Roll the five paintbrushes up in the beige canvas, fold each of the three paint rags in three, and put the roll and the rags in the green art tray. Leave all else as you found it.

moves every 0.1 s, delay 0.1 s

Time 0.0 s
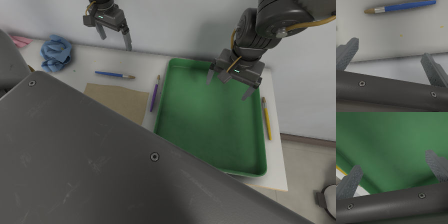C563 R545607321500600500413500549110e575495281 L450605372500600500413500549110e406503342 E530563

hold
E510494
E535479
E569458
E598440
E612431
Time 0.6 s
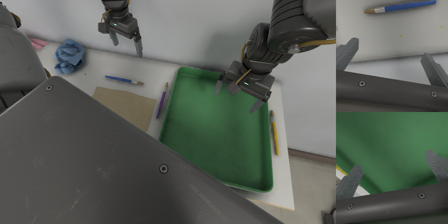C559 R555608314500600500419500559110e580497272 L466607375500600500419500559110e418505350 E536560

E605436
E578452
hold
hold
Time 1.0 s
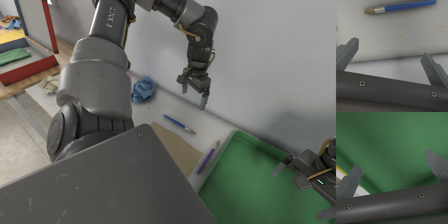C544 R585615278500600500451500587110e591503230 L530613371500600500451500587110e477511369 E561544

hold
hold
hold
hold
hold
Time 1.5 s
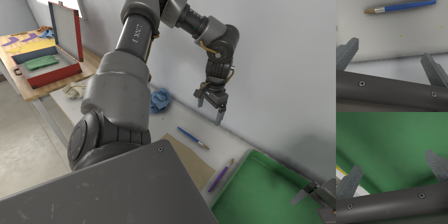C542 R589616272500600500457500590110e591504223 L540614368500600500457500590110e487512369 E565542

B496500500
B484500500
B467500500
B454500500
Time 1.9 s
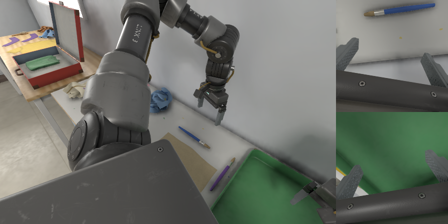C542 R588616272499600500457500590110e589504222 L539615368499600500457500590110e485512368 E565542

B448500500
B451500500
B461500500
B478500500
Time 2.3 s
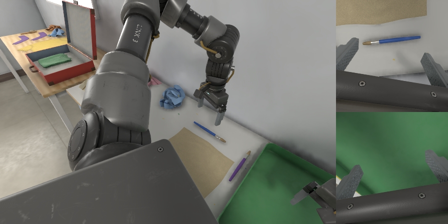C541 R589615272500600500457500590110e594504225 L540613368501600500457500590110e490512371 E565542

B493500498
B500500492
B501500483
B501500473
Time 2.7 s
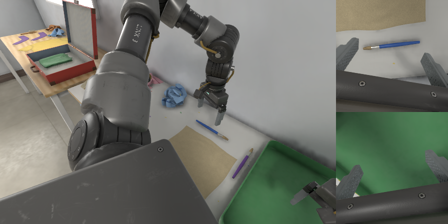C542 R589616272500600500457500590110e591504222 L540614368500600500457500590110e486512369 E565542

R499499498 L500498498 B500500465
B500500456
R501500499 B500500450
R501500499 B500500442
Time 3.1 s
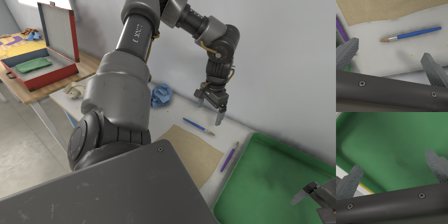C542 R589616272500600500457500590110e591504225 L540614368500600500457500590110e484512369 E565542

L501500499 B500500437
B500500430
B500500424
R501500499 B500500421
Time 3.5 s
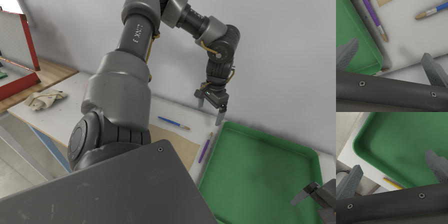C542 R589616272500600500457500590110e591504223 L540614368500600500457500590110e487512369 E565542

B500500417
L501499499 B500500416
B500500414
B500500413
